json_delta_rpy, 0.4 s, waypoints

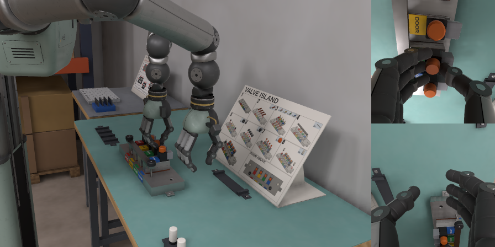R 522 -294 157, 0 0 -100, -94 -34 0, 39, tips 0 -29 145, 23 27 147, 0 27 147, -23 27 147. L 413 -42 112, 0 0 -100, 93 36 0, 16, tips 0 17 144, 23 -11 145, 0 -17 147, -23 -11 145. Base. Camera 398 -1098 534, 10 94 -32, 100 -9 4

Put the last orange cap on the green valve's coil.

{"right": {"position": {"x": 0.3, "y": -0.1, "z": -0.2}, "thumb": {"thumb_x": 0.0, "thumb_y": 0.1, "thumb_z": 0.1}, "index": {"index_x": 0.0, "index_y": -0.2, "index_z": 0.1}, "middle": {"middle_x": 0.0, "middle_y": 0.0, "middle_z": -0.2}, "ring": {"ring_x": 0.0, "ring_y": -0.2, "ring_z": 0.1}}, "left": {"position": {"x": 0.2, "y": -0.6, "z": 0.3}, "grip": 0.14, "thumb": {"thumb_x": 0.0, "thumb_y": 1.0, "thumb_z": 0.0}, "index": {"index_x": 0.0, "index_y": -0.9, "index_z": 0.0}, "middle": {"middle_x": 0.0, "middle_y": -1.0, "middle_z": 0.0}, "ring": {"ring_x": 0.0, "ring_y": -0.4, "ring_z": 0.1}}, "base": {"forward": 0.1, "left": 0.0, "turn_left": 0.0}}
